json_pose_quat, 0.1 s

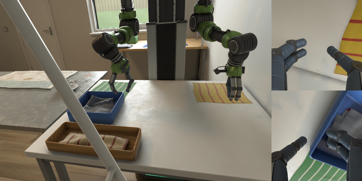R 345 -198 107, 12 -1 -99, 54 -84 8, 40, tips 0 -29 145, 12 28 147, -12 28 147. L 308 309 70, 25 0 -97, -97 -1 -25, 41, tips 0 30 145, 12 -28 147, -12 -28 147. Base. Camera 1071 42 451, -88 -21 -42, -19 98 -7
{"right": {"position": [0.345, -0.198, 0.107], "rotation": [0.024, 0.957, 0.284, 0.056], "gripper": 0.040, "thumb": [0.000, -0.029, 0.145], "index": [0.012, 0.028, 0.147], "middle": [-0.012, 0.028, 0.147]}, "left": {"position": [0.308, 0.309, 0.070], "rotation": [0.089, -0.704, 0.699, -0.087], "gripper": 0.041, "thumb": [0.000, 0.030, 0.145], "index": [0.012, -0.028, 0.147], "middle": [-0.012, -0.028, 0.147]}, "base": [0.000, 0.000, 0.000]}

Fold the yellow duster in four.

{"right": {"position": [0.335, -0.141, 0.108], "rotation": [0.028, 0.928, 0.364, 0.069]}, "left": {"position": [0.308, 0.322, 0.068], "rotation": [0.087, -0.705, 0.699, -0.083], "index": [0.012, -0.028, 0.146]}}
